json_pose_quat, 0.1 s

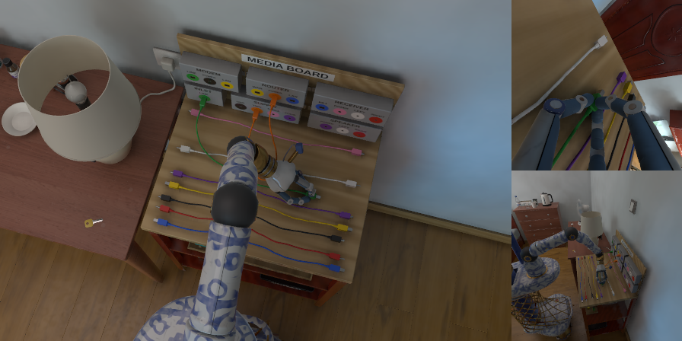R 549 -195 803, -17 -76 -63, -92 -11 38, 7, tips 0 -14 146, 5 3 143, -12 8 146. Base. Camera 92 -105 2248, 33 4 -94, 12 -99 0
{"arm": {"position": [0.549, -0.195, 0.803], "rotation": [0.394, 0.725, -0.537, 0.176], "gripper": 0.007, "thumb": [0.000, -0.014, 0.146], "index": [0.005, 0.003, 0.143], "middle": [-0.012, 0.008, 0.146]}, "base": [0.000, 0.000, 0.000]}

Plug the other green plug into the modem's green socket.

{"arm": {"position": [0.540, -0.183, 0.825], "rotation": [0.396, 0.725, -0.533, 0.180], "gripper": 0.000, "thumb": [0.000, -0.006, 0.143], "index": [0.002, 0.001, 0.141], "middle": [-0.003, -0.003, 0.139]}}
